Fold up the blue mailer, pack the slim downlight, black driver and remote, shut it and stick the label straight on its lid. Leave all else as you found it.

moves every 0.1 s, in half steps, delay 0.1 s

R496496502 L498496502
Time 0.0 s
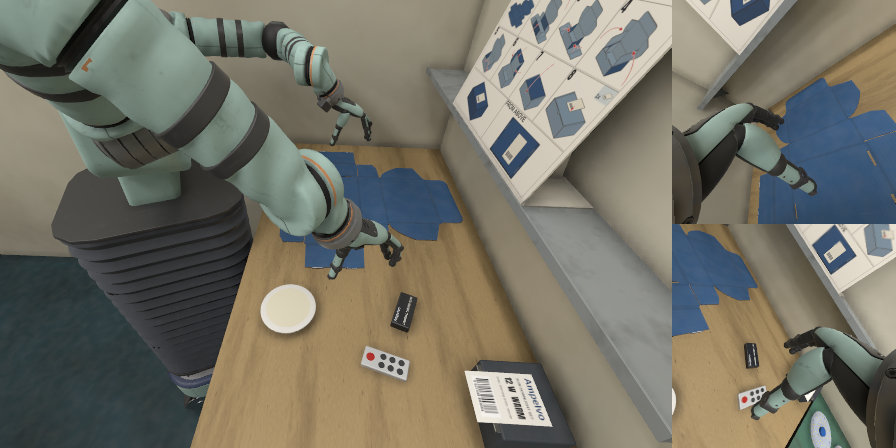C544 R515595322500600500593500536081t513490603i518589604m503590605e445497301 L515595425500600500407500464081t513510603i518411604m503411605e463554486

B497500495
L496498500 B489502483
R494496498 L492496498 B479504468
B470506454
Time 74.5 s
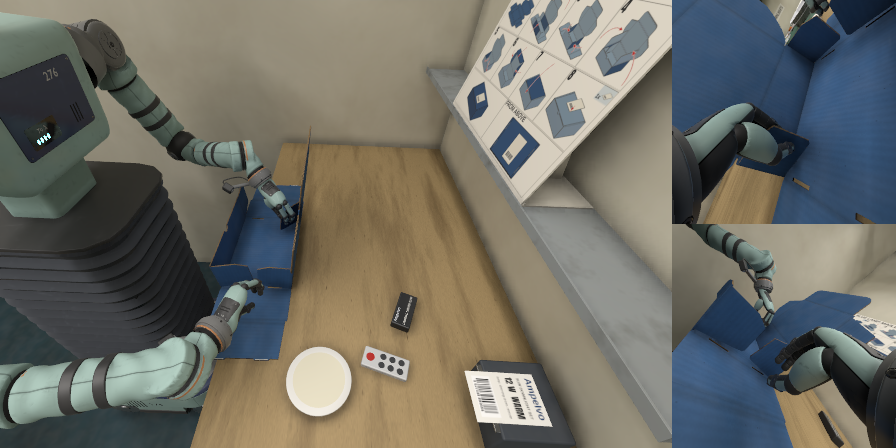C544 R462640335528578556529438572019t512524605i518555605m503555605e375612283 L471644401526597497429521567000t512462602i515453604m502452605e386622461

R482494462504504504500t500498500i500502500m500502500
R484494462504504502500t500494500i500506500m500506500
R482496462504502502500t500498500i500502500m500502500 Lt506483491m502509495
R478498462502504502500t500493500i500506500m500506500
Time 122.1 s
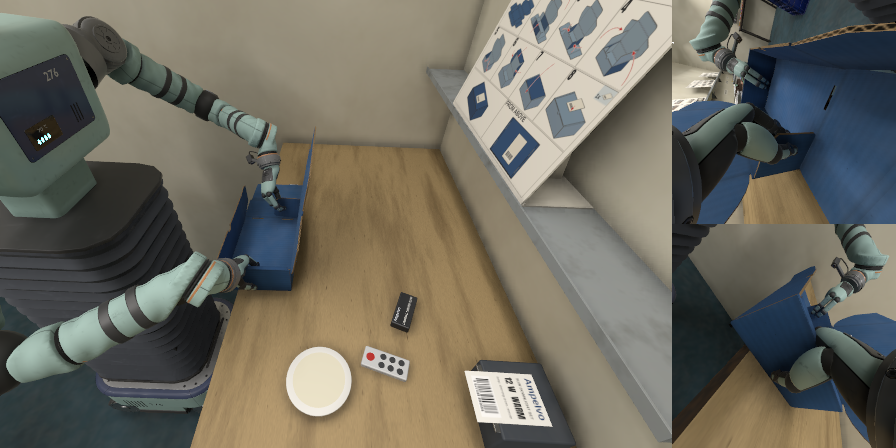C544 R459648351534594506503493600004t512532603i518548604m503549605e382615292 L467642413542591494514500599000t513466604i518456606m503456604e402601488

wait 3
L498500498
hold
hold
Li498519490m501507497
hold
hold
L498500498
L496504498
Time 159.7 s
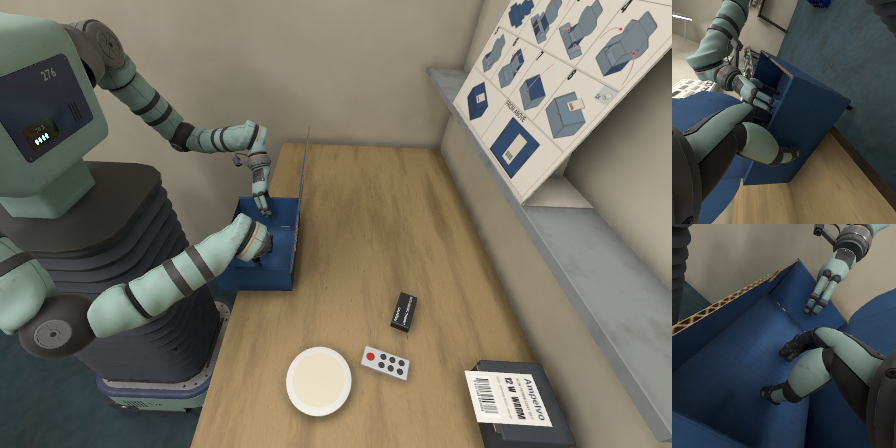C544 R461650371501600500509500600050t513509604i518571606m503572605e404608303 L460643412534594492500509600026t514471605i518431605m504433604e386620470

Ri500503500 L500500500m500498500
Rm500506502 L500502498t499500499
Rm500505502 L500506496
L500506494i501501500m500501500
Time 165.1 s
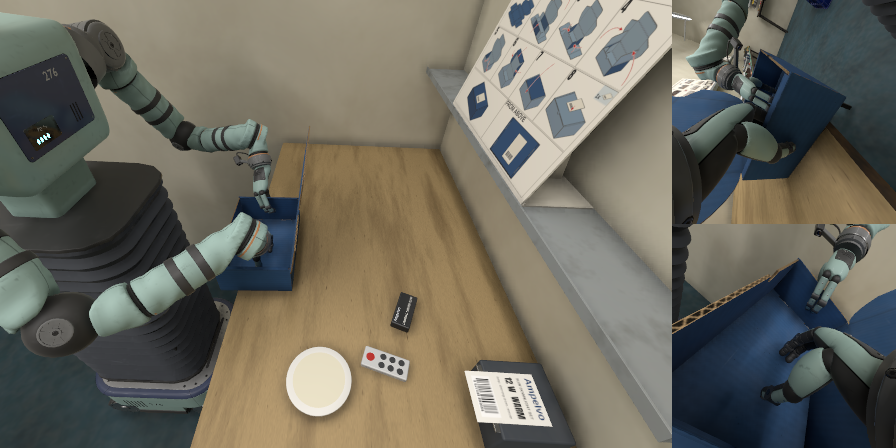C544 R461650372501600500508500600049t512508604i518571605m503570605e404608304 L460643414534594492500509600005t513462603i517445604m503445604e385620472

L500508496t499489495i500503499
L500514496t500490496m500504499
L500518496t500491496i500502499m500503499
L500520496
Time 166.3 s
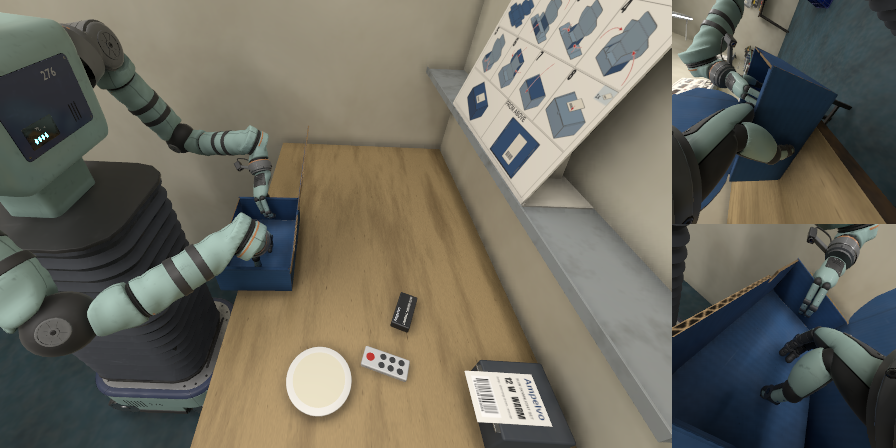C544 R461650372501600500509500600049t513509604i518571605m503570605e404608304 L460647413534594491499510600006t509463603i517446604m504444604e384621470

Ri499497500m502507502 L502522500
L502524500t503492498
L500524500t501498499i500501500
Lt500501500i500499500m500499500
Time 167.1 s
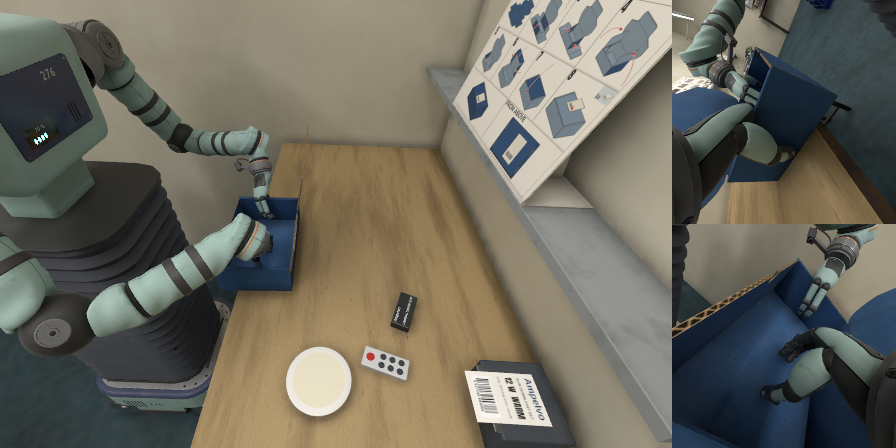C544 R461650371501600500509500600049t513509604i518571605m503570605e404608304 L460648413533594490499510599011t509466604i517443604m504442604e384621470

Rm502506502 Lt503519500i500490501m500491501
Ri499495500 Li500492501m500494501
Lt502512500i500496500m500498500
Rt499500500 Li500501500m500502500
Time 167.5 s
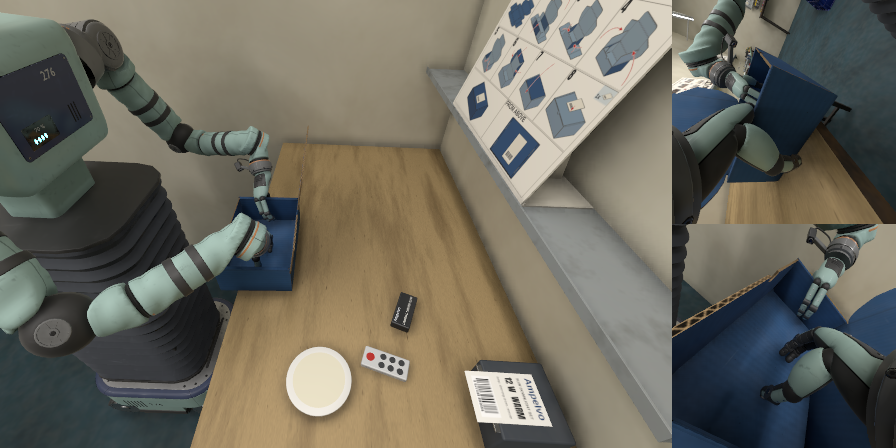C544 R461650372501600500509500600049t513509604i518571605m503570605e404608304 L460648413532594490499511599036t511482604i517434605m504435605e384621470

Lt501501501i500503500
Ri500494500
Rt501500500m503506502
Rt501500500
hold
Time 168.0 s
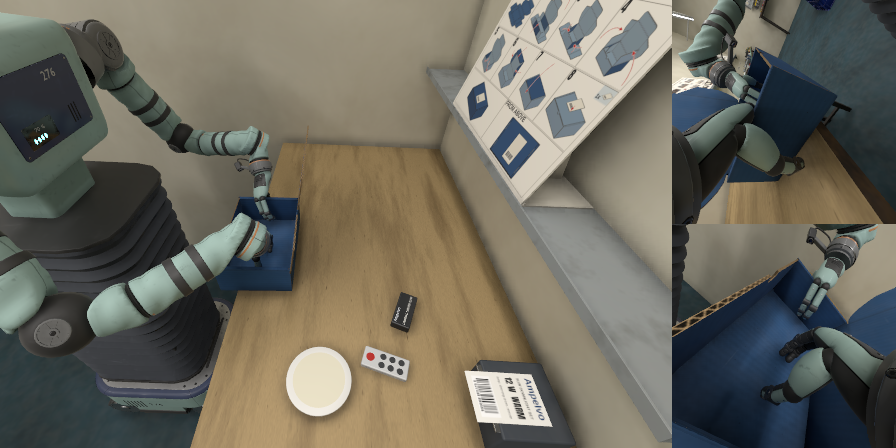C544 R461650372501600500509500600049t513509604i518571605m504570605e404608304 L460648413532594490499511599035t512484605i517437605m504437605e384621470

hold
Ri499494500m502505502
Rm501505502
hold
Ri500494500
hold
Rm501505502
hold
Ri500493500 L502524502
Rm500504502 L502526502
L502530502
hold
L502530502
hold
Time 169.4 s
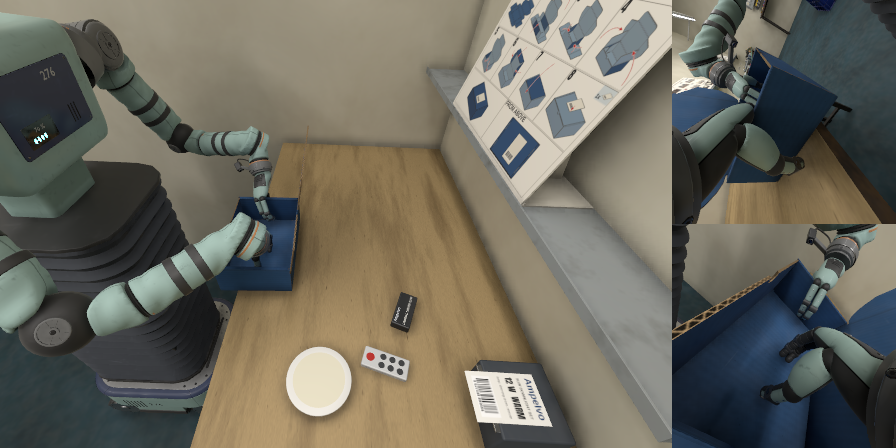C544 R460650372501600500509500600049t513509604i517570605m504570605e404608304 L460648413532594490499511599035t512484605i517437605m504437605e384621470

Ri501494500
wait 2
L504520502
L504510502
L502500500
Ri501494500m500505502 L502492498
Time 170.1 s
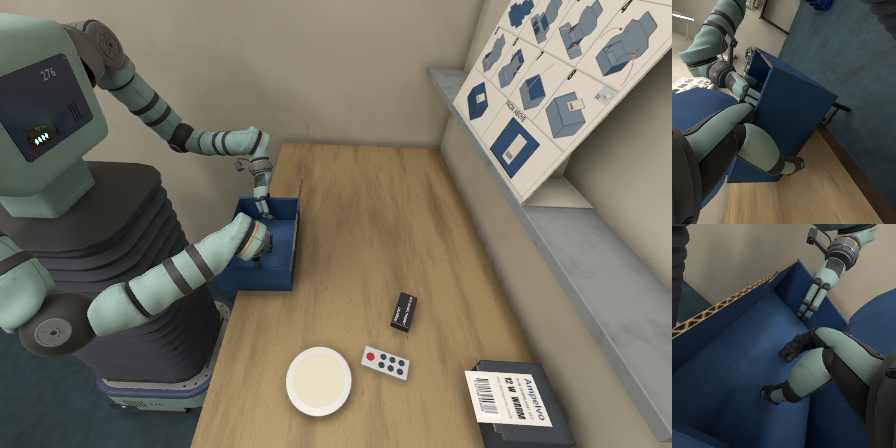C544 R460650372501600500509500600048t513509604i517569605m504570605e404608304 L460648413532594490500510599035t512484605i517437605m504437605e384621470

L502490496
Ri501495500 L500492494
Rm499506501 L500496492
L500500492
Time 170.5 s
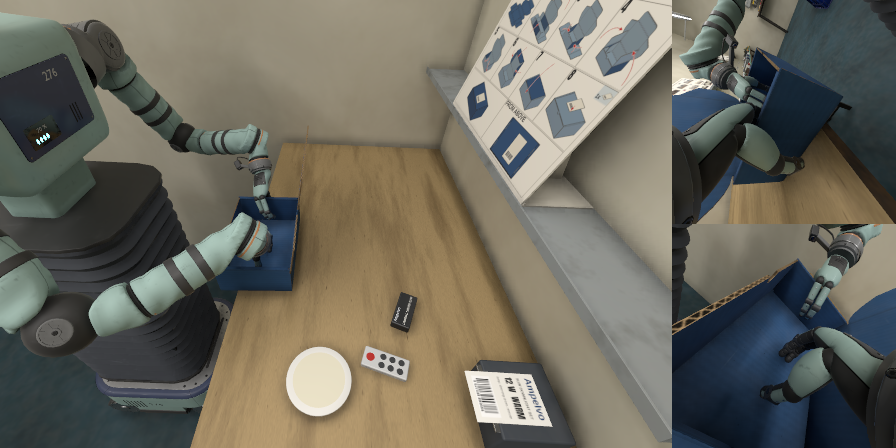C544 R461650372501600500509500600048t513509604i518569605m504570605e404608304 L460646412534594491500509600035t512484605i517437605m504437605e385620470

L500500494
Rt499500500m498506502
hold
hold
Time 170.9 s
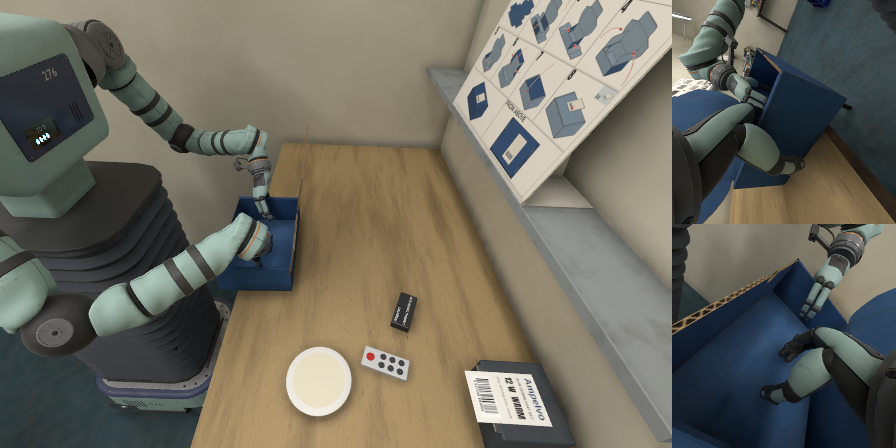C544 R461650372501600500509500600048t513509604i518569605m504570605e404608304 L460646411534594492500509600035t512484605i517437605m504437605e385620469

R496492492490500502500 L500502502500502512500t500495500i500504500m500505500
R496464490488500502500i501495500m498506502 L502506502500502526500e534486500
R498436496492500502500i499502500m499500500 L504504502500502530500t500495500i500504500m500505500
R496420498i499504500m501496499 L502502502500504530500t500495500i500504500m500505500
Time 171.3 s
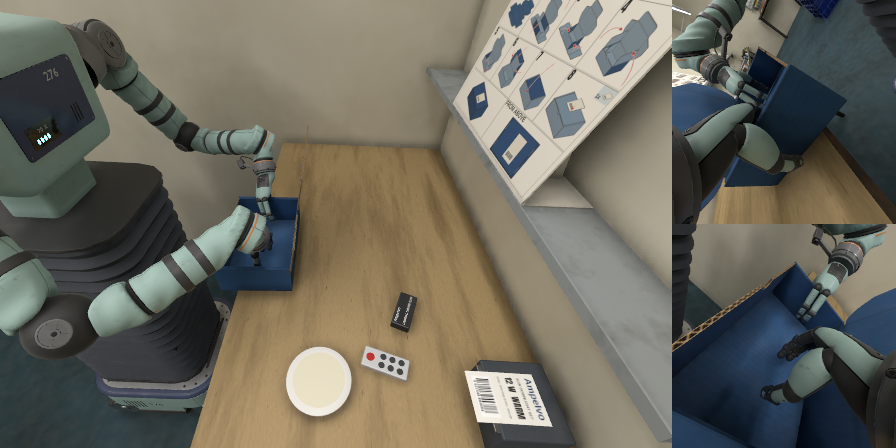C544 R460645370500600495509505600049t512509604i519565605m502575607e406606302 L461647411521597491500509600028t512481605i517440605m504441605e389619470

R496416500498500500500i499504500m501495498 L500504504500504530500t500495500i500504500m500505500
R498416500i500503500 L500504504500502528500t500495500i500504500m500505500
R498416500e530464490 L500502502500502516500t500495500i500504500m500505500
R498422500e528464494 Lt500495500i500504500m500505500
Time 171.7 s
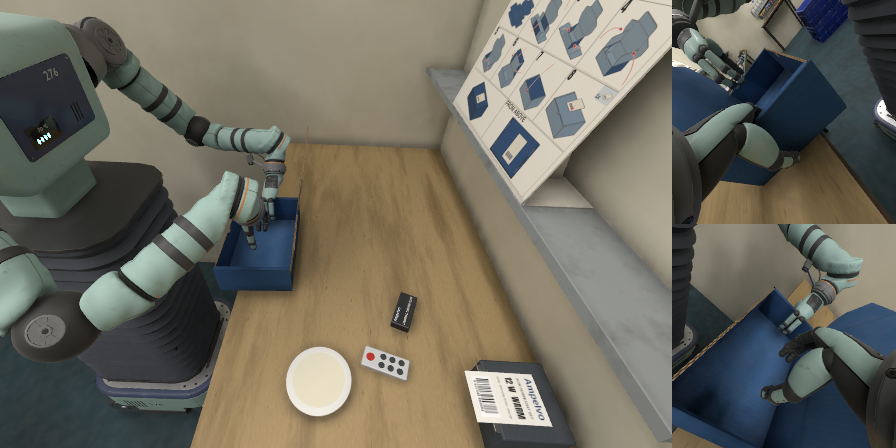C544 R460626370500600494509506599048t512509604i518569605m503570605e412598298 L460648412500600491500509600017t513475605i517445605m504447605e398614470

R498452498e518476496 Lt500495500i500504500m500505500
Lt500494500i500504500m500505500
R498496500 Lt500494500i500505500m499500500
Lt500499499i500505500
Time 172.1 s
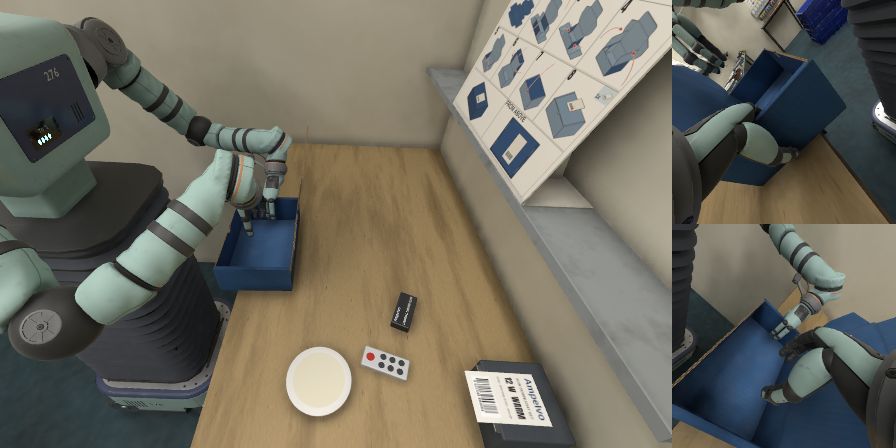C544 R460618370499600494509506599049t512509604i518570605m503570605e416593296 L460648412500600491501509600008t513471605i517450605m504451606e399614470

Lt500498499i500502500m500502499
R498500500 Lt501486495i500506497m500506498
Lt503476490i499512494m501509496
Lt504470485i499517491m501510495
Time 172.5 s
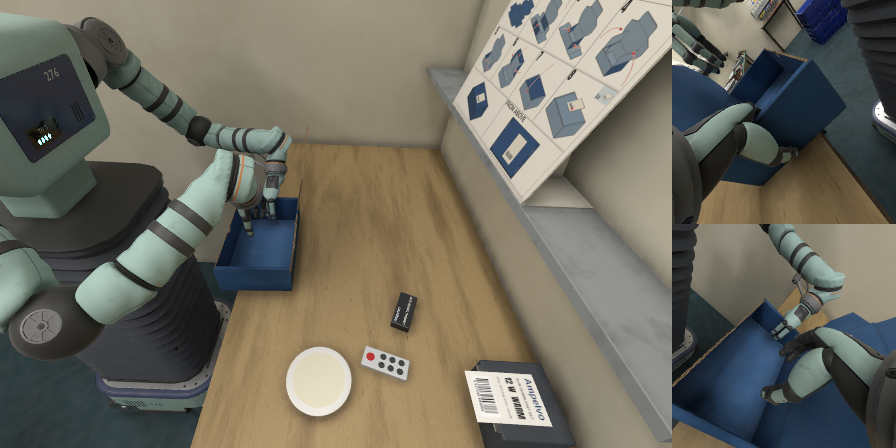C544 R460618370499600494509506599049t512509604i518570605m503570605e416593296 L461648412500600491501509600005t513469605i518452605m503451605e399614470

Lt504471486i499517492m501510495
hold
Lt503472486
hold
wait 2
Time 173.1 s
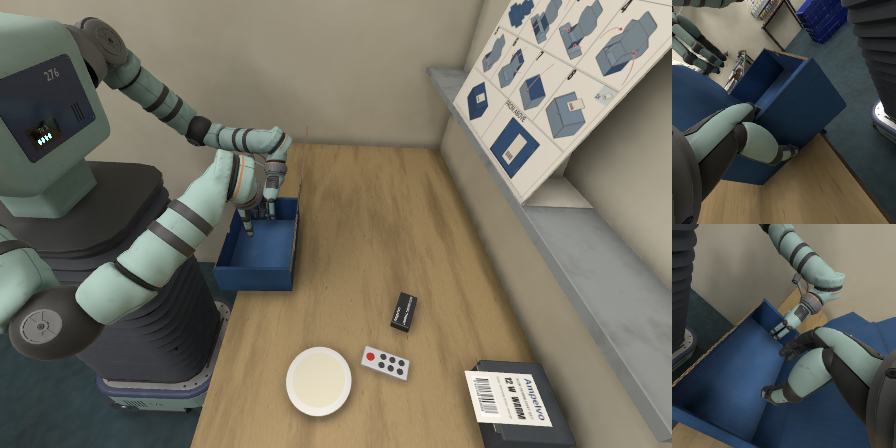C544 R460618370499600494509506599049t512509604i518570605m503570605e416593296 L461649412500600491500509600004t514468605i520452605m504452605e398614470

hold
R496496500 L494496498
hold
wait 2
R502500486504516502500m500499500 L500484502500500500500
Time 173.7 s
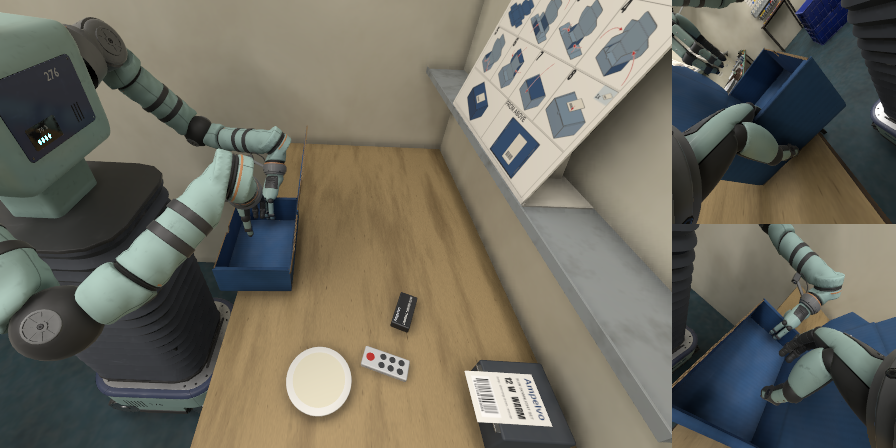C544 R460618370499600494509506599049t512509604i518570605m503570605e416593296 L460648412500600491500509600004t514468605i520452605m504452605e398614470

R506500472508530506500t500501500m501500500 L502474504500498500500
R508500464508534506500i500499500m500499500 L508472512500492500500
R508502464508534506500i499500500 L516474522500484500500
R508500468510536506500t501505500i500497500m500498500 L522478530500480500500
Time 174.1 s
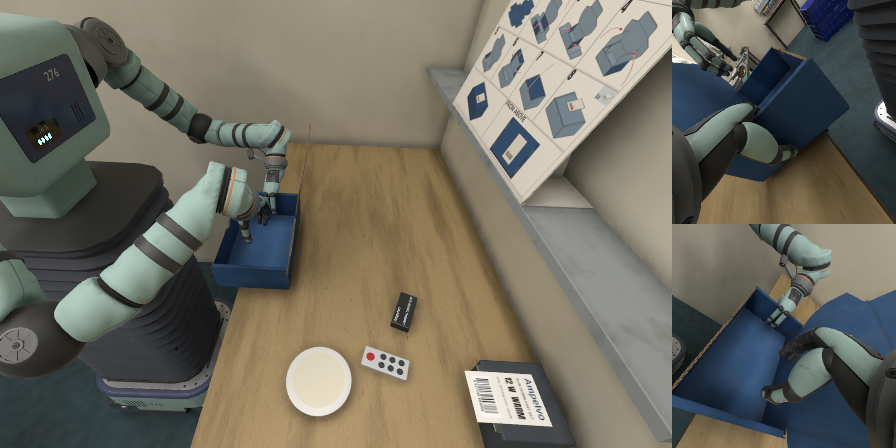C544 R462618364495600500530501595048t512509604i518570605m503570605e412595292 L462644414500600492496508600004t513468604i520452605m505451606e399613472

R508500468510536506500t500501500i500500499m500500501 L526484536498478500500t505473486m499513494e498498506
R506502468508534506500i500499500m500499500e470514482 L526490536498476500500
R506502468508534506500t500499500e472514486 L526494534500476500500
R506502466508534506500 L528496532500476500500
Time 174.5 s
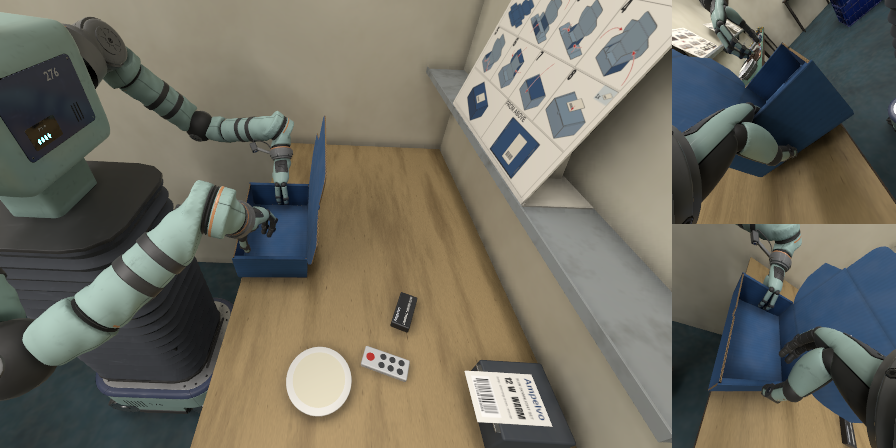C544 R463619357491599509555497584045t513511604i518569605m503569605e405597286 L468641422501600491478509597004t512468604i520453605m502450606e399612474

R506502466508534506500t500501500 L530498532500476500500
R508500468508536506500t500501500i500499500m500499500 L530498532500476498500
R508500468508536506500m501500500 L528500530500476498500
R506502466508534504500i500499500m500499500 L526504528500476498500
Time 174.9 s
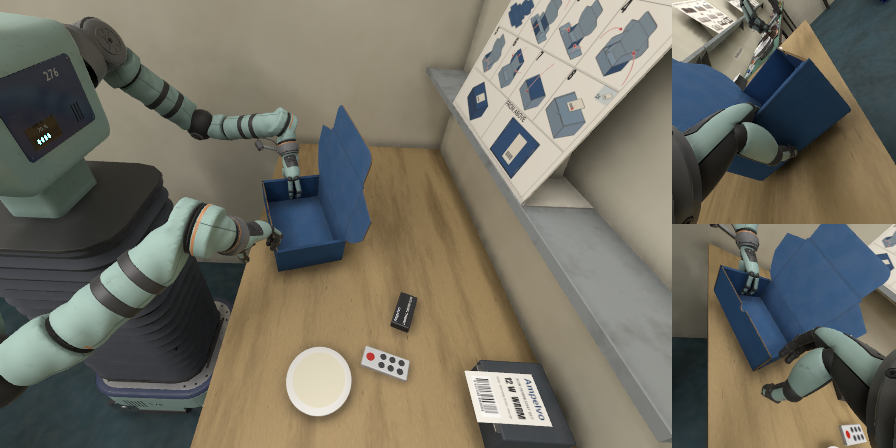C544 R466620350490598519576495565044t513511604i517568605m503568605e399599282 L475642429503600492461509592004t512468604i520453605m502451606e399611476

R506502468508534504500 L524508524500478498500
R506500468510534506500i500499500e476512494 L516514516500486500500
R506500466510534506500e476514496 L508518506500494500500t506473487i497517492m503513493
R506502468508536506500t500505500i500497500m500499500 L502518502
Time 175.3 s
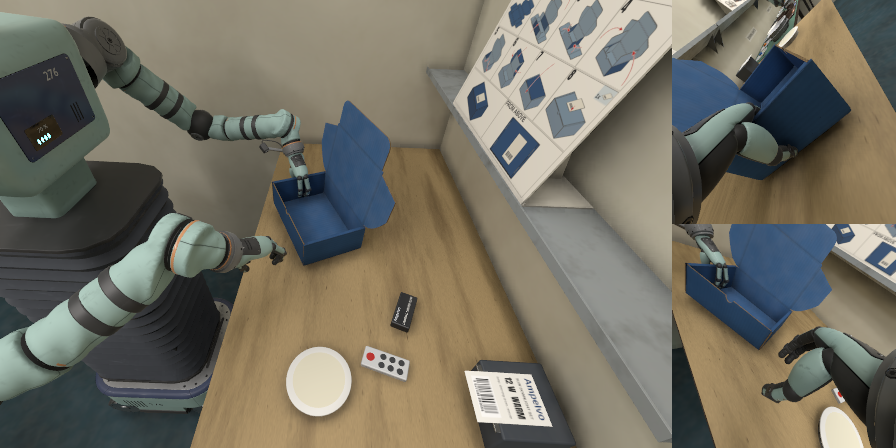C544 R467620343492595529590495543043t513512604i517567605m503567605e393601280 L480645433503600492449509586004t512468604i520453605m502451606e399612475

R506502468508536506500t500501500i500499500 L498518500502498498500t505479491i499513494m501510495
R506502468508534506500t500504500i500497500m500498500 L496510500t502492498i504505499m498504499
R504500468508534506500t500499500i501500500m500499500 Lt501500500i504500500m498499501
R504500468508534506500 L498498500t500501500i501499500m499498501
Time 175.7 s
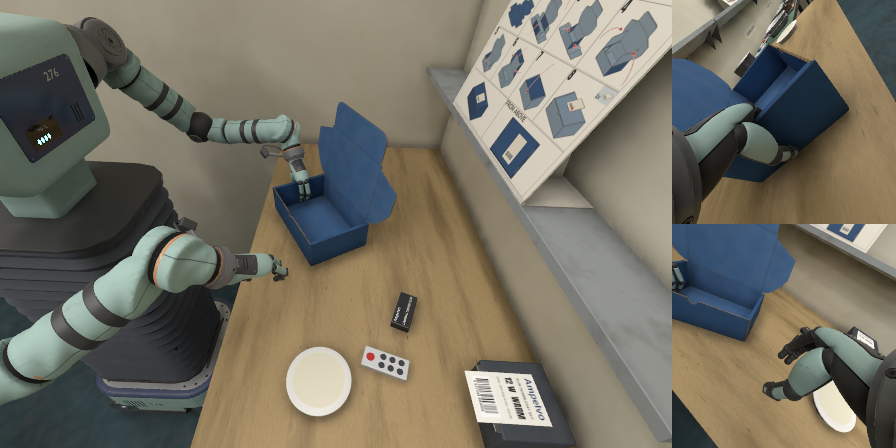C544 R469621336496593536599498516038t513515604i517565605m503566605e388603278 L480648433504600493448509585006t512469605i518452605m503451606e398613474

R506500470508532504500i500501500 Lt500501500i501498500m499497500
R502500482504520502500 Lt500501499i501498499m499497499
L498490500
L500458500t500507499i501492500m500494500
